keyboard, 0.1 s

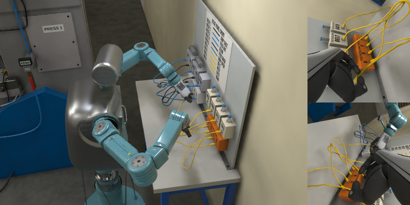R 147 984 1045, 46 88 6, -14 0 99, 12, tips 17 28 106, 18 66 107, 6 43 74. L 174 1033 1361, 37 88 29, -58 -3 81, 3, tips 17 -34 107, 19 -57 108, 7 -45 62. Base. Camera 1245, -1 61 79, 100 2 0

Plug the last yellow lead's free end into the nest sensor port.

L> d8 r7 s7 k1 e7 j1 x3
